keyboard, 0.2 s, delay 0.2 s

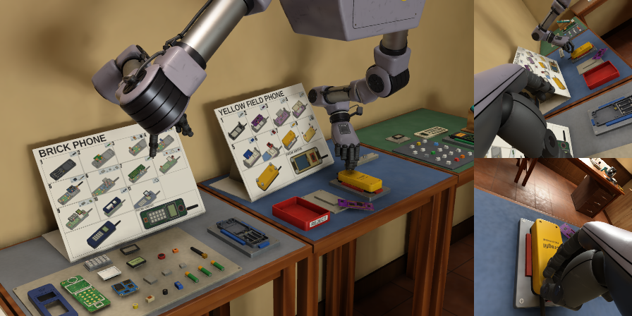R 341 710 1737, 0 100 0, 19 0 -98, 7, tips 15 34 125, 21 57 125, 5 56 125, -12 43 56, -28 40 51. L -176 474 1341, 14 98 11, -64 17 -75, 96, tips 15 12 123, 26 -105 124, 5 -106 125, -16 -106 122, -40 -102 103. Base. Camera 767, -1 36 93, 100 3 0

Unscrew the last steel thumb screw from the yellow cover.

R> e24 z4 thumb 0 -3 0 index 0 3 0 middle 0 3 0
